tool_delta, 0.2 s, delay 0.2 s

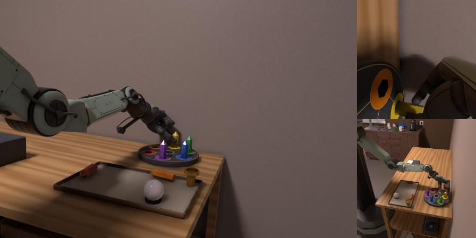R -5 241 993, 79 62 4, -2 -4 100, 7, tips 20 38 148, 21 74 149, 8 54 76, -14 52 67. Base. Camera 1098, 1 16 99, 100 -7 0

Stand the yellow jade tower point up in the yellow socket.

R501500501500500500502t501499500i500501500m500500500r500499500 B500500500
